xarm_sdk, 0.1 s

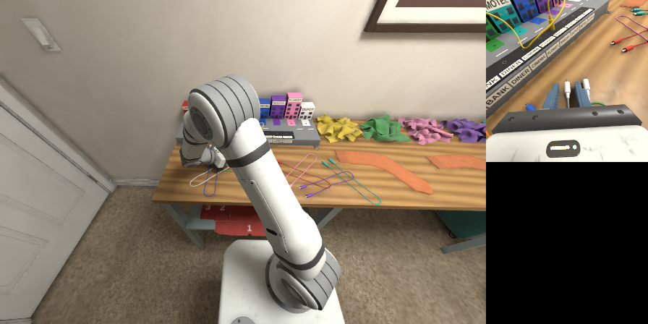R 524 207 15, 53 -65 -54, -78 -63 -1, 30. Base. Camera 1 151 578, 65 1 -76, 2 -100 0
arm.set_servo_cartesian([523.9, 207.4, 15.1, -178.9, -57.5, -52.0])
arm.set_gripper_position(232)
base.move(0.0, 0.0, 0.0)

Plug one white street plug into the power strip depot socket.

arm.set_servo_cartesian([524.0, 206.6, 13.8, -179.0, -57.5, -52.1])
arm.set_gripper_position(13)
base.move(-0.1, 0.0, 0.0)
